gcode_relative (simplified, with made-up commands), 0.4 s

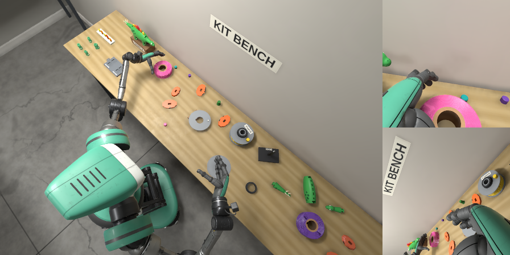R 463 -77 388, -28 96 4, 86 26 -43, 96, tips 15 -12 123, 21 106 124, 4 106 125, -13 107 122, -28 104 102. L 448 726 76, 50 -49 -71, -70 -72 0, 96, tips 15 36 106, 21 -130 107, 4 -130 108, -13 -131 104, -31 -125 84. Base. Camera 347 -201 1228, 12 34 -93, 94 -35 -1

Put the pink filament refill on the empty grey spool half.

T2 G91 G1 X11.6 Y-5.7 Z-29.2
